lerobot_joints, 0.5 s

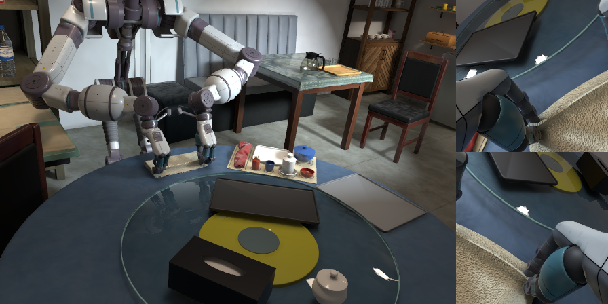R joints 70 35 -64 98 35 -76 53, 729 -96 27, -17 -1 -99, 98 6 -17, 0, tips 21 47 154, 30 65 155, 6 63 154. L joints 87 40 -88 100 41 -70 73, 719 104 28, -17 -1 -99, -98 -5 17, 0, tips 22 -48 153, 30 -68 154, 6 -67 153. Torso joints 483. Base. Camera 2048 -608 794, -76 48 -43, 49 86 9
{"right_j1.pos": 70.1, "right_j2.pos": 35.4, "right_j3.pos": -64.2, "right_j4.pos": 98.3, "right_j5.pos": 35.3, "right_j6.pos": -75.9, "right_j7.pos": 53.0, "right_grip.pos": 0, "right_thumb_x.pos": 21.1, "right_thumb_y.pos": 47.1, "right_thumb_z.pos": 153.8, "right_index_x.pos": 29.9, "right_index_y.pos": 65.3, "right_index_z.pos": 155.2, "right_middle_x.pos": 5.7, "right_middle_y.pos": 63.4, "right_middle_z.pos": 154.4, "left_j1.pos": 86.8, "left_j2.pos": 39.6, "left_j3.pos": -87.9, "left_j4.pos": 100.5, "left_j5.pos": 41.0, "left_j6.pos": -69.9, "left_j7.pos": 72.9, "left_grip.pos": 0, "left_thumb_x.pos": 21.7, "left_thumb_y.pos": -47.7, "left_thumb_z.pos": 152.7, "left_index_x.pos": 30.2, "left_index_y.pos": -68.1, "left_index_z.pos": 154.3, "left_middle_x.pos": 5.9, "left_middle_y.pos": -67.4, "left_middle_z.pos": 153.3, "t1.pos": 483.1, "forward.pos": 0.0, "left.pos": 0.0, "turn_left.pos": 0.0}

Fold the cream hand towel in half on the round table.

{"right_j1.pos": 68.0, "right_j2.pos": 36.9, "right_j3.pos": -64.4, "right_j4.pos": 101.3, "right_j5.pos": 27.4, "right_j6.pos": -71.3, "right_j7.pos": 56.4, "right_grip.pos": 7, "right_thumb_x.pos": 21.0, "right_thumb_y.pos": 44.3, "right_thumb_z.pos": 153.2, "right_index_x.pos": 29.9, "right_index_y.pos": 73.0, "right_index_z.pos": 153.9, "right_middle_x.pos": 5.7, "right_middle_y.pos": 72.5, "right_middle_z.pos": 154.5, "left_j1.pos": 85.2, "left_j2.pos": 40.6, "left_j3.pos": -88.1, "left_j4.pos": 103.3, "left_j5.pos": 31.4, "left_j6.pos": -68.8, "left_j7.pos": 77.6, "left_grip.pos": 15, "left_thumb_x.pos": 21.6, "left_thumb_y.pos": -39.8, "left_thumb_z.pos": 153.2, "left_index_x.pos": 29.9, "left_index_y.pos": -76.4, "left_index_z.pos": 154.2, "left_middle_x.pos": 6.0, "left_middle_y.pos": -75.9, "left_middle_z.pos": 154.4, "t1.pos": 482.9, "forward.pos": 0.1, "left.pos": 0.1, "turn_left.pos": 0.0}
